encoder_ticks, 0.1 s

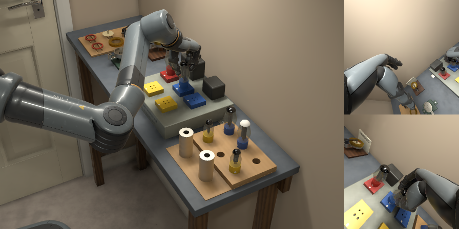R joints 58 37 -53 99 42 -73 47, 645 -12 116, 2 1 -100, 94 34 3, 26, tips 16 25 123, 25 68 125, 6 68 125, -14 43 56. L joints 94 82 -57 89 -91 86 -149, 573 230 400, 0 0 -100, -100 0 0, 96, tips 17 13 122, 29 -106 123, 6 -107 125, -18 -107 121. Torso joints 661. Camera 172 -1110 898, 29 72 -63, 93 -37 0
2707,2470,1440,3174,2523,1221,2581,26,16,25,123,25,68,125,6,68,125,-14,43,56,3117,2975,1399,3061,1009,3031,348,96,17,13,122,29,-106,123,6,-107,125,-18,-107,121,661

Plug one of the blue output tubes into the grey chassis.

2691,2460,1425,3154,2510,1241,2580,11,21,64,106,23,46,117,6,46,115,-13,43,56,3117,2968,1396,3049,1006,3029,343,96,17,13,122,29,-106,123,6,-107,125,-18,-107,121,660
